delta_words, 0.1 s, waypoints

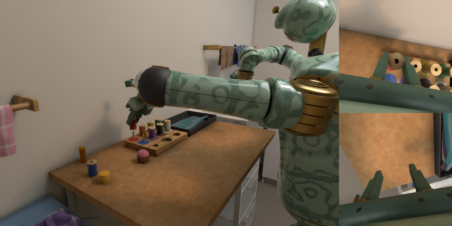R 311 235 988, -11 99 8, -79 -14 60, 55. L -151 269 867, -46 81 35, 61 0 79, 29. Base. Camera 1238, 0 26 96, 100 1 0

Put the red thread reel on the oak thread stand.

R right 0 tipaway 0 L down 10 close 29 B500501500
